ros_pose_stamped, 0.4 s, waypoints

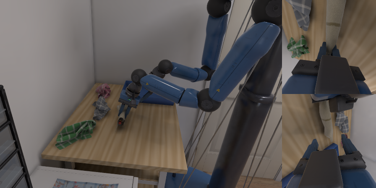R 473 -102 122, 63 -6 -78, 77 -7 63, 80. L 537 17 63, 32 -2 -95, -94 9 -32, 20. Base. Camera 480 828 583, -3 -90 -44, -100 0 6
right_pose: {position: {x: 0.4729, y: -0.1019, z: 0.1224}, orientation: {x: 0.696, y: 0.635, z: 0.225, w: 0.248}}
right_gripper: {position: 0.0803}
left_pose: {position: {x: 0.5367, y: 0.0170, z: 0.0629}, orientation: {x: -0.666, y: 0.728, z: -0.117, w: 0.111}}
left_gripper: {position: 0.0204}
base: {forward: 0.0000, left: 0.0000, turn_left: 0.000}

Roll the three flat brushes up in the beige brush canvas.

right_pose: {position: {x: 0.4850, y: -0.1030, z: 0.1270}, orientation: {x: 0.715, y: 0.651, z: 0.173, w: 0.188}}
right_gripper: {position: 0.0843}
left_pose: {position: {x: 0.5396, y: 0.0169, z: 0.0631}, orientation: {x: -0.651, y: 0.713, z: -0.189, w: 0.177}}
left_gripper: {position: 0.0177}
base: {forward: -0.0001, left: 0.0000, turn_left: 0.000}
